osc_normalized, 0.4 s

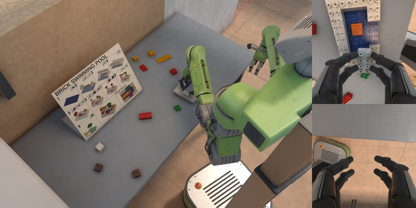R 395 -382 70, 0 0 -100, 38 -92 0, 50, tips 19 -33 147, 18 33 147, -18 33 147, -18 -33 146. L 478 23 72, 0 1 -100, -96 -28 0, 26, tips 19 22 146, 18 -20 146, -18 -20 146, -18 22 146. Base. Camera -191 667 1249, 48 -31 -82, -54 -84 0

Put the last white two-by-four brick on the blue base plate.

[0.001, -0.004, -0.003, 0.003, 0.001, 0.000, 0.21, 0.000, 0.000, 0.000, 0.000, 0.000, 0.000, 0.000, 0.000, 0.000, 0.000, 0.000, 0.000, -0.029, -0.376, -0.066, -0.004, 0.002, 0.138, 0.82, 0.000, 0.000, 0.000, 0.000, 0.000, 0.000, 0.000, 0.000, 0.000, 0.000, 0.000, 0.000, 0.000, 0.000, 0.000]
